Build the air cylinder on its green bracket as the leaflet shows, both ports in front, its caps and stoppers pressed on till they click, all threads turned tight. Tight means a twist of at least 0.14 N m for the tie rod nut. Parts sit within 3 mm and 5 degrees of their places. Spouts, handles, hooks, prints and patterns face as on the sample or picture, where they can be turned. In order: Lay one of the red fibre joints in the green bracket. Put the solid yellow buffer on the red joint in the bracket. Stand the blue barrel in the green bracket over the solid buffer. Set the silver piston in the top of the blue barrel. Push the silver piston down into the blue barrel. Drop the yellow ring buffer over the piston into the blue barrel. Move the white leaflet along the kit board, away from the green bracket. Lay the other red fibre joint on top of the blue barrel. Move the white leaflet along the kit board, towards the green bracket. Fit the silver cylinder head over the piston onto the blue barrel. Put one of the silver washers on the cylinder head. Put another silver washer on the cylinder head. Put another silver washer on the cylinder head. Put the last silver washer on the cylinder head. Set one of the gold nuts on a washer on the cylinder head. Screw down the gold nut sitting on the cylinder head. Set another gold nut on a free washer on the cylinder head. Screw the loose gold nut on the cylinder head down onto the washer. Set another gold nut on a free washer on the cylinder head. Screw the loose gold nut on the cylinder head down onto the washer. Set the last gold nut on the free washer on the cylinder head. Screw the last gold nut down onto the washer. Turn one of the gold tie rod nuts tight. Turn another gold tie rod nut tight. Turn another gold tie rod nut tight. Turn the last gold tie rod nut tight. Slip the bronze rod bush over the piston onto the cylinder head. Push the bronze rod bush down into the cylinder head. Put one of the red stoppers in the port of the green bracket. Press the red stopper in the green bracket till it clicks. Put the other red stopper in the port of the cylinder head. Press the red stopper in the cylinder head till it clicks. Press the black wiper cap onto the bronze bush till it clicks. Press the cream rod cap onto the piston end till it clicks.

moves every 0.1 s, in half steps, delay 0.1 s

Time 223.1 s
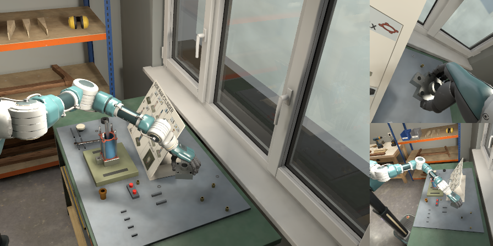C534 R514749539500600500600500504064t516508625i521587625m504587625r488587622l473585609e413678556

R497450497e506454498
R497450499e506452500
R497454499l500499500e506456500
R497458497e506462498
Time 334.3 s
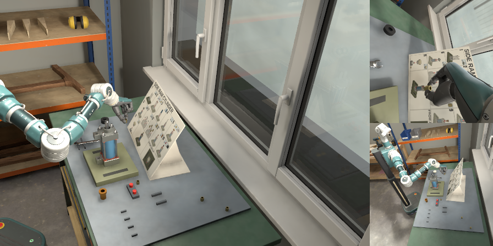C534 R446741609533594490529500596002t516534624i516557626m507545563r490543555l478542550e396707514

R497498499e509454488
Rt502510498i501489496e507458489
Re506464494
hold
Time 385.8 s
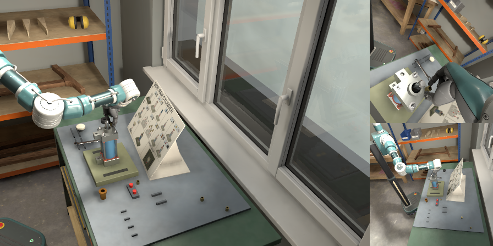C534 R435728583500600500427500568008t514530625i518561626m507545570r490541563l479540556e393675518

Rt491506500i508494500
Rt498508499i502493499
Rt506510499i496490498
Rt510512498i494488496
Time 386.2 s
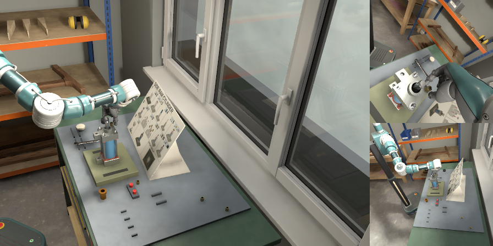C534 R435728583500600500427500568000t504537625i527554625m507545570r490541563l479540556e393675518

Rt511507499i496492497
Ri496493497
hold
Rt510508497i496492496
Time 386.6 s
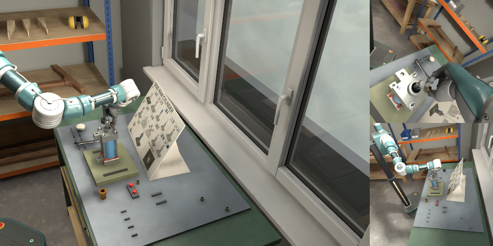C534 R435728583500600500427500568000t508537625i524553626m507545570r490541563l479540556e393675518

Rt510509497
Rt510510496i496490495
Rt510511496
hold
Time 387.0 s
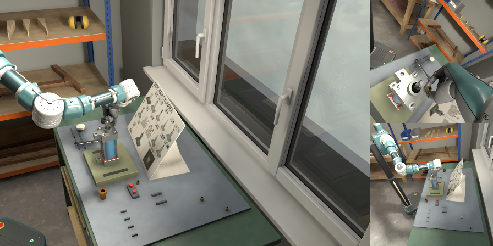C534 R435728583500600500427500568001t511534625i519555625m507545570r490541563l479540556e393675518

Ri500489496
Rt503500500i498502500
Rt502497500i498504500
Rt502496500i499505500
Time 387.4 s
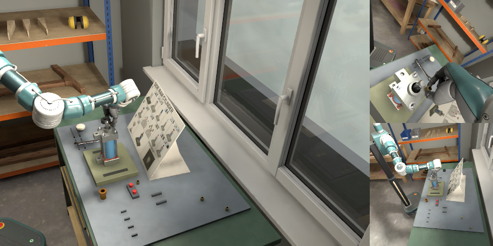C534 R435728583500600500427500568004t515532625i516558625m507545570r490541563l479540556e393675518

Rt498497500i502504500
Rt493500500i507501500
R497500499t489503500i511497500
Rt489506500i510494500
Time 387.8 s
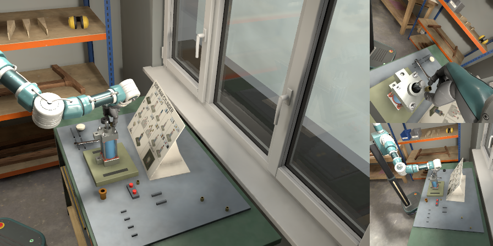C534 R435728583500600500427500568008t511530625i521561625m507545570r490541563l479540556e393675518

Rt495507500i504493500
Rt503509499i498491498
Rt509512498i494488496
Rt510511498i494489496
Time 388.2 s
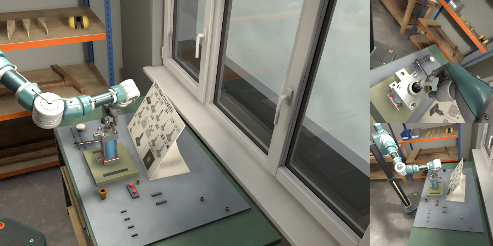C534 R435729583500600500427500568000t505538625i526553625m507545570r490541563l479540556e393675518

Rt511506499i496492497
Ri497492497
Rt511507498i497492497
Rt510509497i496491496
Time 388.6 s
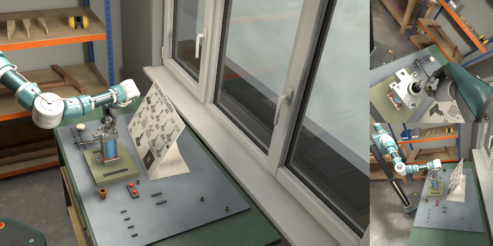C534 R435728583500600500427500568000t508537625i524553626m507545570r490541563l479540556e393675518

Ri496491495
Rt509511496i496490495
Rt509512496
hold
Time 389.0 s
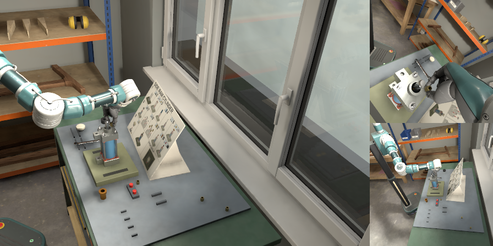C534 R435729583500600500427500568001t512534625i519556625m507545570r490541563l479540556e393675518

hold
Rt503498499i499503500
Rt502495499i498506500
Rt500496500i500505500
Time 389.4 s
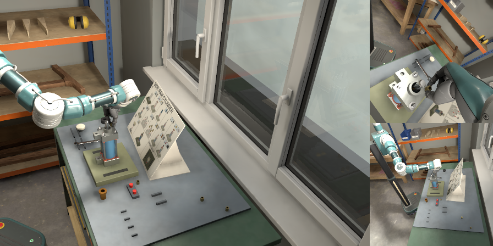C534 R435729583500600500427500568004t516532625i517558625m507545570r490541563l479540556e393675518

Rt495498500i505502500
Rt490502500i509498500
Rt488505500i510495500
Rt492507500i507494500
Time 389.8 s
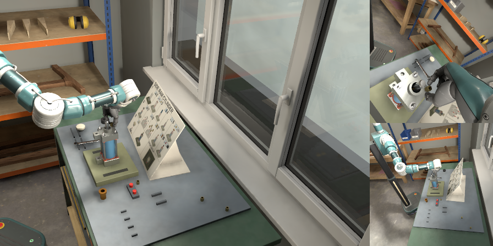C534 R435728583500600500427500568007t509530625i523560625m507545570r490541563l479540556e393675518

Rt500508500i501492499
Rt507511499i495489497
Rt510512498i493488496
Rt511506499i496492497
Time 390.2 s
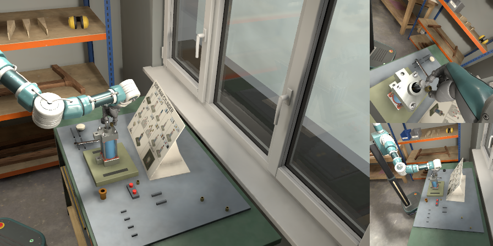C534 R435729583500600500427500568000t506538625i525552625m507545570r490541563l479540556e393675518

Ri497492497
Rt510507498i497492497
Rt510508497i496491496
Rt510510497i496491496
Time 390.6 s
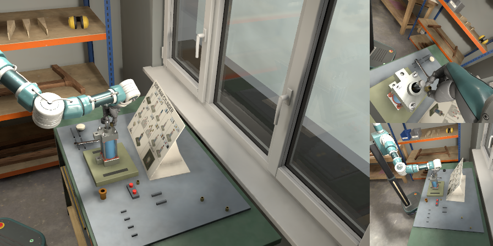C534 R435728583500600500427500568000t509536625i523554626m507545570r490541563l479540556e393675518

Rt509511496i496490495
Rt509512496
hold
Ri500488496
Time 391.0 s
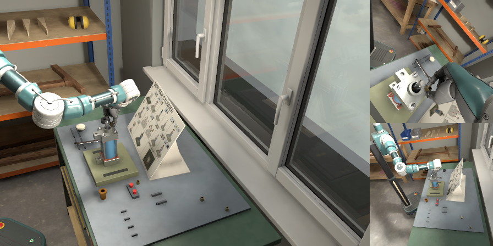C534 R435729583500600500427500568002t513534625i518556625m507545570r490541563l479540556e393675518

Rt503499500i498502500
Rt502496500i498505500
Rt501496500i499505500
Rt497497500i503503500
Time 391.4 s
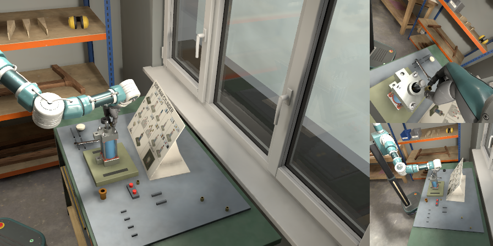C534 R435729583500600500427500568006t516531625i516559625m507545570r490541563l479540556e393675518

Rt492500500i508500500
Rt489504500i511496500
Rt490506500i510494500
Rt496508499i503493499
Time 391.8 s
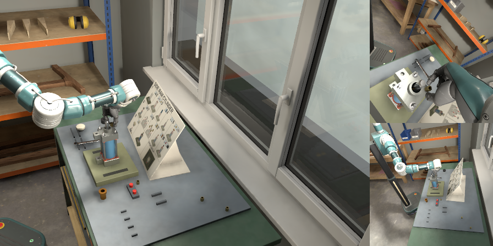C534 R435728583500600500427500568006t506531625i526559626m507545570r490541563l479540556e393675518

Rt504510499i497490498
Rt510512498i494488496
Rt511507499i495491497
hold
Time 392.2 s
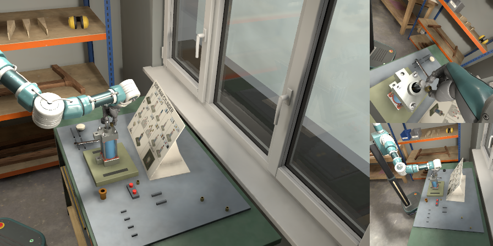C534 R435729583500600500427500568000t506539625i526552625m507545570r490541563l479540556e393675518

Rt510506499i496492497
Rt510508498i496492496
Rt510509497i496491496
Rt510510496i496491495
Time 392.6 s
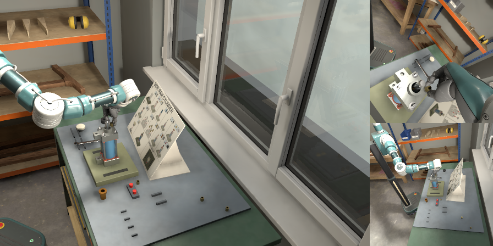C534 R435728583500600500427500568000t509536625i523554626m507545570r490541563l479540556e393675518

Rt510511496i496490495
hold
hold
Rt503500499i498501500
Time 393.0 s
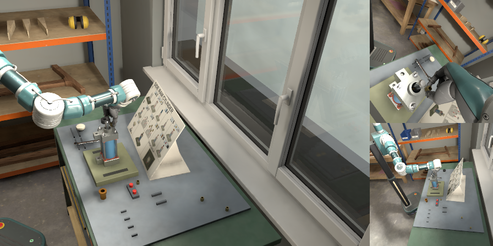C534 R435729583500600500427500568002t513534625i517556625m507545570r490541563l479540556e393675518

Rt503497499i499503500
Rt502495500i499505500
Rt499497500i502504500
Rt493499500i506502500
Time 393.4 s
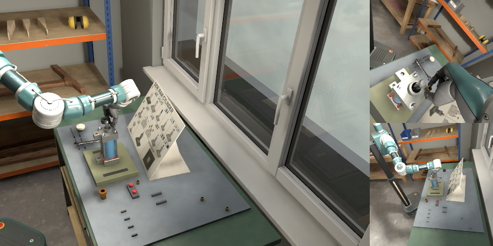C534 R435729583500600500427500568008t516530625i516560625m507545570r490541563l479540556e393675518

Rt489503500i510497500
Rt489506500i510494500
Rt494507500i506493500
Rt501509500i499492499
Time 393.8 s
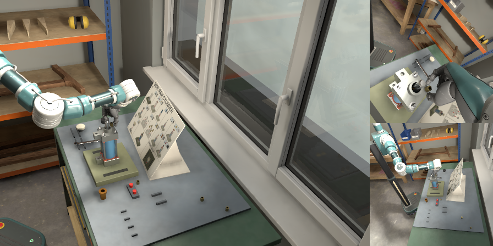C534 R435729583500600500427500568003t504533625i527557625m507545570r490541563l479540556e393675518

Rt508511499i494489497
Rt510511498i494488496
Rt511506499i496492497
hold
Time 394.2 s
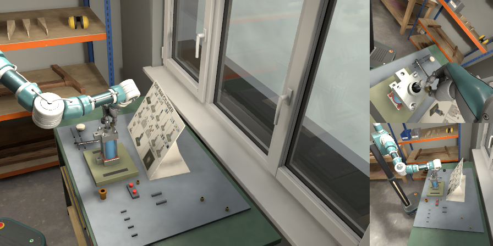C534 R435728583500600500427500568000t506539625i525552625m507545570r490541563l479540556e393675518

Rt510507498i496492496
Rt510508497
Rt510509497i496491496
Rt510510497
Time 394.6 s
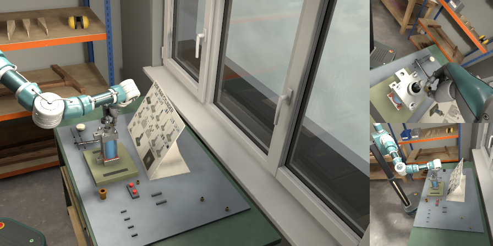C534 R435729583500600500427500568000t509536625i522554626m507545570r490541563l479540556e393675518

Rt509511496i496490495
hold
Rt508513496
Rt502499500i500502500
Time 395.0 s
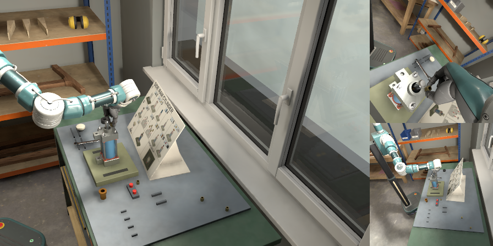C534 R435729583500600500427500568002t514534625i516556625m507545570r490541563l479540556e393675518

Rt500496500i501505500
Rt499496499
Rt495498499i504502500
Rt492501500i508499500
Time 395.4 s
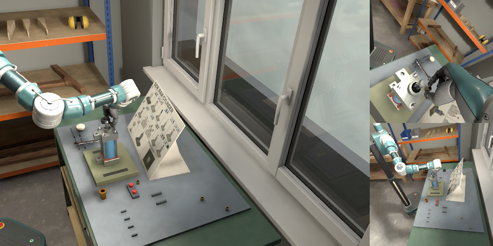C534 R435728583500600500427500568008t514530624i517561625m507545570r490541563l479540556e393675518

Rt490504500i510496500
Rt492506500i507494500
Rt499508500i502493500
Rt506510499i496490498
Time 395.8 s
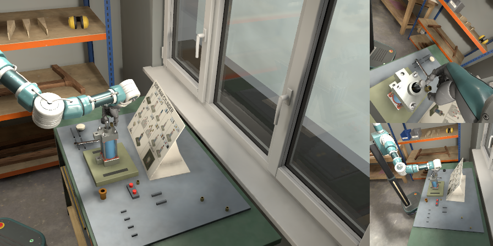C534 R435729583500600500427500568001t503534624i528556625m507545570r490541563l479540556e393675518

Rt510512498i494488496
Rt510506499i495492497
hold
hold
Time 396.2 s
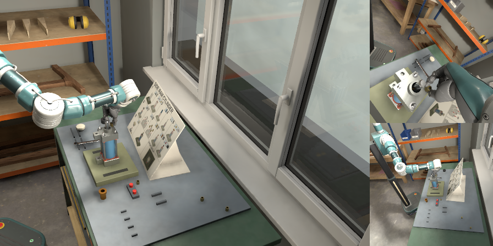C534 R435729583500600500427500568000t507538625i524553625m507545570r490541563l479540556e393675518

Rt509507499i498492497
Ri498492497
Ri497492497
R495500498
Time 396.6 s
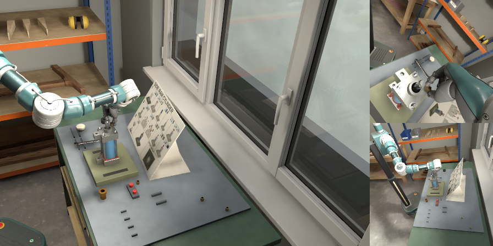C534 R435728583500600500427500568000t509537625i524554626m507545570r490541563l479540556e393675518

hold
hold
Rt506511497i498490496
Rt502505499i500496498
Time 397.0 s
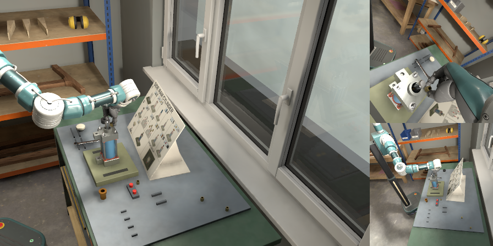C534 R435728583500600500427500568000t508536625i523554626m507545570r490541563l479540556e393675518

Rt497499499i503502499
Rt497497500i504504500
Rt499496500i501505500
Rt504495500i496505500
Rt508495500i493504500
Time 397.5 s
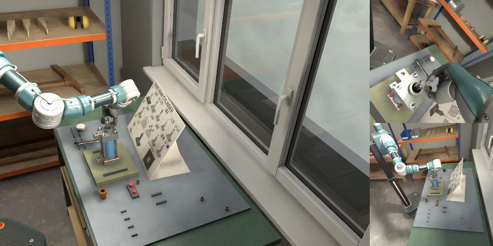C534 R435729583500600500427500568004t506533625i525558625m507545570r490541563l479540556e393675518

Rt508496500i492503500
Rt499501500i500501500m500500501
Rt502501500i497502500m500499504r500500502l500500502
Ri497502500r500499503
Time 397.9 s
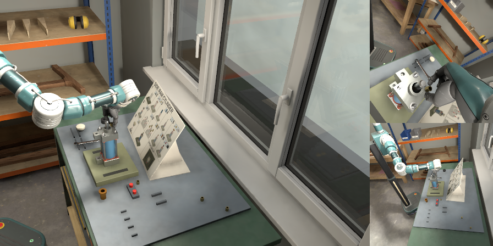C534 R435729583500600500427500568008t511530625i519562625m507545571r490541563l479540556e393675518

Rt503499500i496502500r500499503
Rt502497500i498503500l500499501
R497496499
Rl500499501
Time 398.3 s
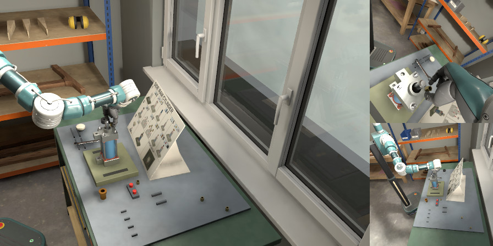C534 R435729583500600500427500568011t515529625i515565625m507544574r490540566l479540559e393675518

hold
hold
R496496499
R496488499
R497478499
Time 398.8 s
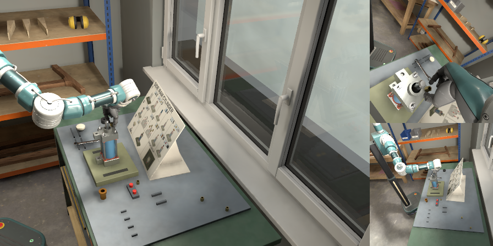C534 R435728583500600500427500568012t515528625i515566625m507544574r490540566l479539559e393675518

R497466499
R497460499
R497464497
R497472499
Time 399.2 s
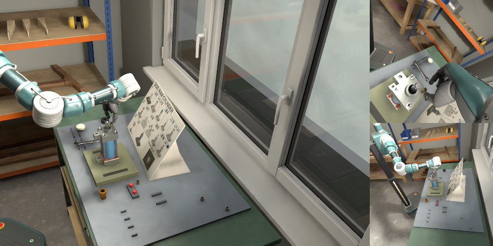C534 R435721583500600500427500568012t515528625i515566625m507544574r490540566l479539559e393673517

R496482499
R496492499
hold
hold
hold
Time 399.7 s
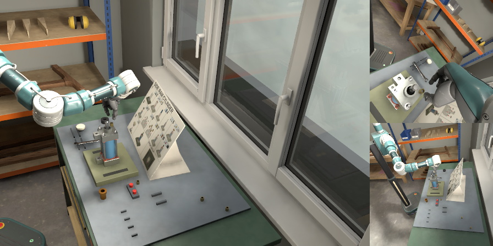C534 R435719583500600500427500568012t515528625i515566625m507544574r490540566l479539559e393672517

R497482499
R497466499e508482497
R497460499
R496468499
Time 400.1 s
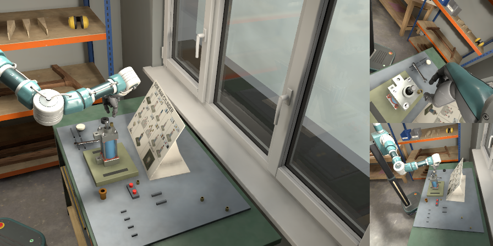C534 R435713583500600500427500568012t515528625i515566625m507544574r490540566l479539559e394670516

R496480499
hold
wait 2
R497498499
hold
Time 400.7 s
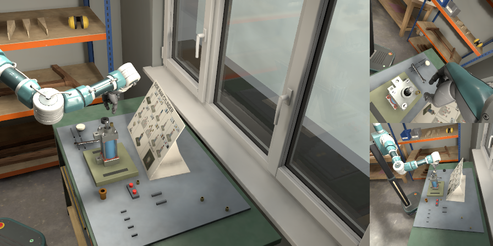C534 R435711583500600500427500568012t515528625i515566625m507544574r490540566l479539559e395669516

R497498497
hold
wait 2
B499499500
B497496500
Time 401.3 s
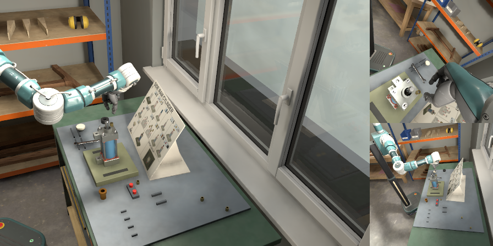C534 R435711583500600500427500568012t515528625i515566625m507544574r490540566l479539559e394669516

B494491500
B492486500
B489481500
B486477500
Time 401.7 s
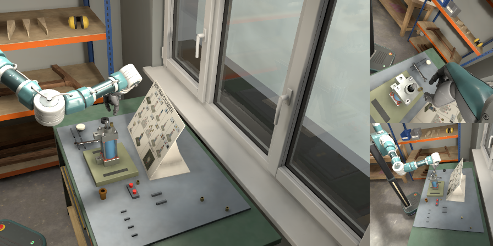C534 R438711578500600500427500568012t515528625i515566625m507544574r490540566l479539559e398669511

B483473500
B481470500
B478466500
B476463501
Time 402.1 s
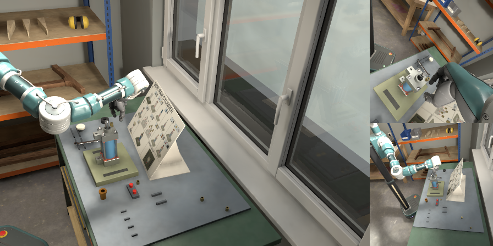C534 R447711566500600500427500568012t515528625i515566625m507544574r490540566l479539559e406669499

B475460501
B474458500
B472456500
B471454500
